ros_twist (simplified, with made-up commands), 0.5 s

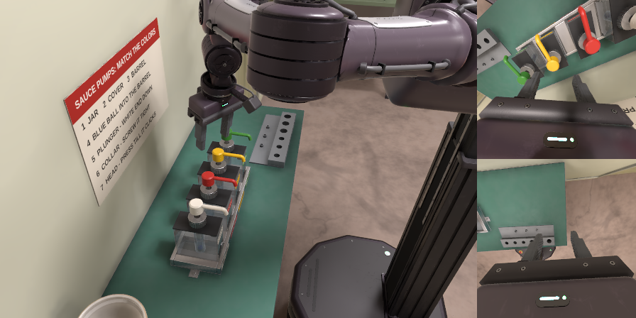R 486 -306 991, 0 0 -100, 1 -100 0, 51. L 480 145 944, 14 -9 -99, 55 84 0, 60. Base. Camera 277 792 1434, 17 -76 -63, -98 -22 0

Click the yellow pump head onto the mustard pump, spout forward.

right_twist: {linear: {x: 0.000, y: 0.000, z: 0.000}, angular: {x: 0.00, y: 0.00, z: 0.00}}
right_gripper: {position: 0.051}
left_twist: {linear: {x: 0.088, y: 0.074, z: 0.076}, angular: {x: 0.05, y: 0.04, z: -1.09}}
left_gripper: {position: 0.060}
cmd_vel: {linear: {x: 0.000, y: 0.000}, angular: {z: 0.000}}
